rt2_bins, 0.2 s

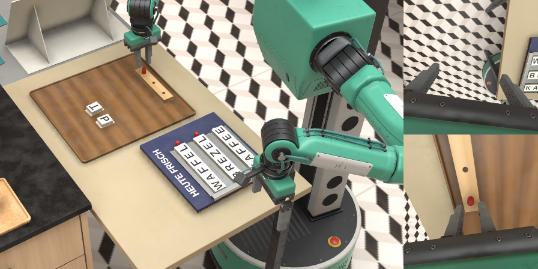R 456 -294 66, 0 1 -100, 98 21 0, 27. L 453 530 252, -1 0 -100, 0 -100 0, 110. Base. Camera 1032 1350 1421, -32 -65 -69, -91 40 4

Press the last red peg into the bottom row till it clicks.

0 128 128 128 128 128 128 193 128 128 128 128 128 128 0 128 128 128
